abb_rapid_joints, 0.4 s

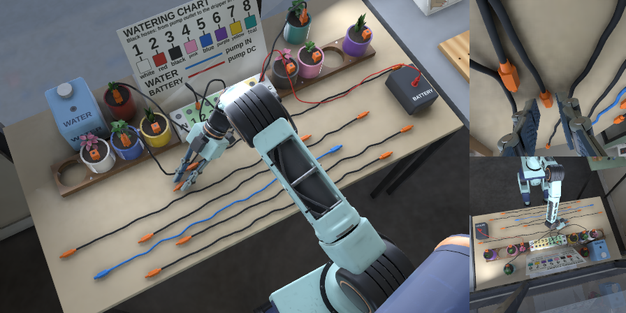R joints -12 68 -14 86 67 65 -153, 508 212 28, -21 68 -71, -96 -29 0, 25. Torso joints 435. Base. Camera 47 268 1200, 36 -18 -92, -45 -89 -1
MoveAbsJ [-12.4,68.0,-14.1,85.6,67.2,65.4,-152.7], vmax, fine, tool0;
g_MoveTo 24.6;
Set_torso [435.4];
Set_base [0.0,0.0,0.0];

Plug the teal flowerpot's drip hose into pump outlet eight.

MoveAbsJ [-12.2,68.6,-13.9,85.2,67.3,65.2,-152.9], vmax, fine, tool0;
Set_base [-0.1,0.1,0.0];
